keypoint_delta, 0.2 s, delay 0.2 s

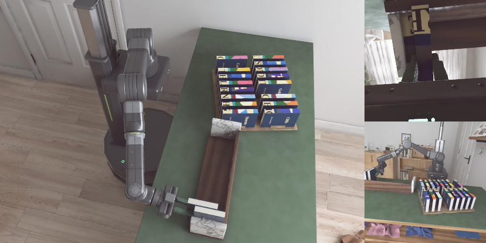R 33 1181 481, 94 27 -22, 22 0 97, 24. Base. Camera 1281, 0 80 60, 100 0 0

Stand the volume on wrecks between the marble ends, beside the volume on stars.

R505501499496499484503499513 B500500500
